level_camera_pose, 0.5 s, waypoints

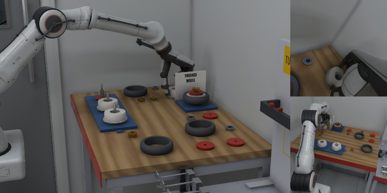R 119 562 1891, 0 100 -1, 80 1 60, 47, tips 22 19 175, 21 113 176, 9 62 105, -14 57 94, -30 56 85. Base. Camera 590, -1 30 95, 100 2 0
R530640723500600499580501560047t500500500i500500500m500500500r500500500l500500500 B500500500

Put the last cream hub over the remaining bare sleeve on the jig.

R525635722500600499579501561030t501516500i502483495m500500492r500500493l501501494
